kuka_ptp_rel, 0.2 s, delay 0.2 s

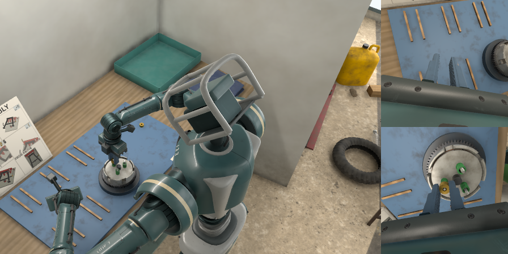R joints 73 13 -85 87 73 -90 -13, 448 4 966, 0 0 -100, -100 6 0, 19. L joints 52 77 -72 124 52 -41 -148, 457 263 998, 59 -30 -75, -44 -90 1, 21. Torso joints 492. Base. Camera -285 737 2233, 34 -61 -72, -82 -56 9

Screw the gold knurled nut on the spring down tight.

R: PTP_REL {A1 -2.02, A2 -0.16, A3 2.60, A4 0.10, A5 -2.03, A6 -1.96, A7 22.80}
R: GRIP(9.7)
